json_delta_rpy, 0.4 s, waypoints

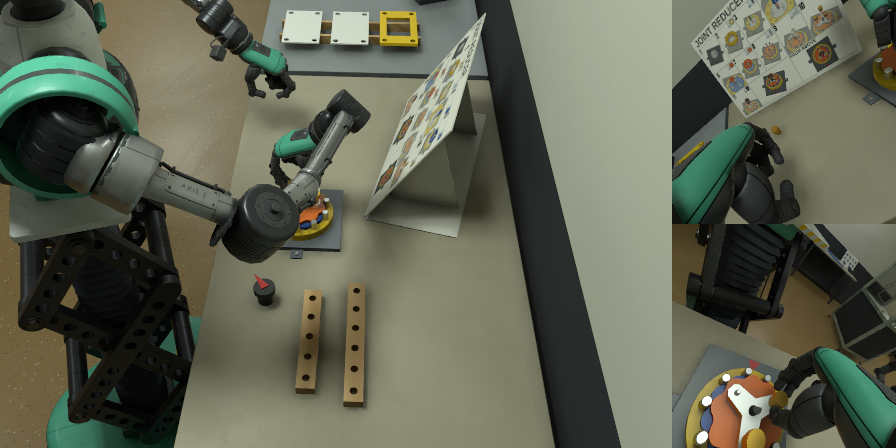R 375 -3 80, -2 2 -100, -81 58 3, 17, tips 15 31 125, 23 63 125, 6 62 126, -10 41 66, -21 40 59. L 396 258 100, 1 0 -100, -94 34 -1, 11, tips 17 -28 106, 17 -66 108, 6 -44 74, -10 -40 66, -21 -39 59. Base. Camera 141 -1041 1051, 21 67 -72, 95 -30 0

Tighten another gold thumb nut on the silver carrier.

{"right": {"position": {"x": -0.2, "y": 1.6, "z": 0.5}, "rotation": {"roll": 0.0, "pitch": 0.4, "yaw": -1.1}, "grip": 0.00, "thumb": {"thumb_x": 2.3, "thumb_y": 20.5, "thumb_z": -7.6}, "index": {"index_x": -1.0, "index_y": -8.5, "index_z": -3.0}, "middle": {"middle_x": 0.0, "middle_y": -8.8, "middle_z": -4.6}, "ring": {"ring_x": 0.0, "ring_y": 0.0, "ring_z": -3.0}, "little": {"little_x": 0.0, "little_y": 0.0, "little_z": -3.0}}, "left": {"position": {"x": -0.2, "y": 0.1, "z": 0.1}, "thumb": {"thumb_x": 0.9, "thumb_y": 0.2, "thumb_z": 0.2}, "index": {"index_x": 0.0, "index_y": -0.3, "index_z": -0.2}, "middle": {"middle_x": 0.0, "middle_y": -0.2, "middle_z": -0.5}, "ring": {"ring_x": -0.1, "ring_y": 0.0, "ring_z": -0.2}, "little": {"little_x": -0.2, "little_y": 0.4, "little_z": 0.0}}}
